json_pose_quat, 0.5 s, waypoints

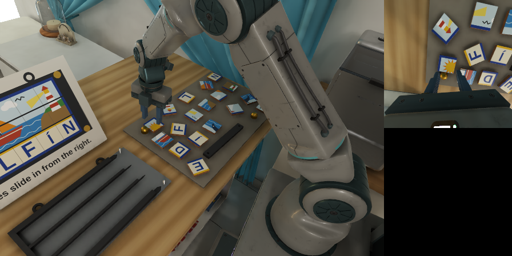R 556 -109 61, 0 0 -100, -100 -8 0, 40. Camera 189 395 626, 29 -66 -70, -87 -48 9
{"arm": {"position": [0.556, -0.109, 0.061], "rotation": [0.001, -0.736, 0.677, -0.001], "gripper": 0.040}}

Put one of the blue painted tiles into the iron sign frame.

{"arm": {"position": [0.557, -0.133, 0.053], "rotation": [0.000, -0.640, 0.768, -0.005], "gripper": 0.062}}
